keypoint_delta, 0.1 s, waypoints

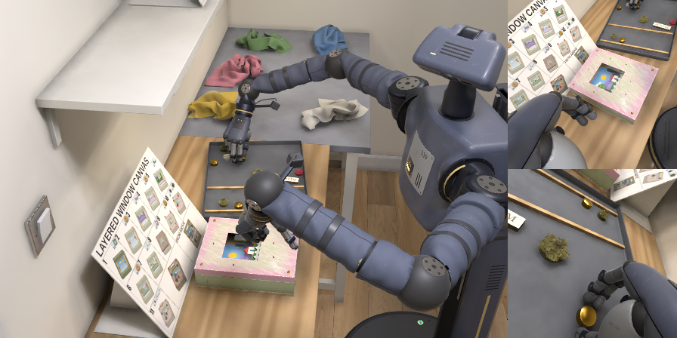R -61 1146 1660, 0 100 0, -40 0 -92, 32, tips 15 24 124, 24 70 126, 6 70 125, -10 40 66, -21 39 60. L 33 858 940, 44 90 5, 66 -29 -69, 77, tips 15 -1 124, 24 -92 126, 6 -93 125, -10 -40 66, -21 -39 60. Base. Camera 1165, -1 59 81, 100 2 0

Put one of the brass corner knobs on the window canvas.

R499499500498501491506501510t500504500i500494500m500496500r500500500l500500500 L500500500503499497497501503t500501500i500499500m500500500r500500500l500500498 B500500500
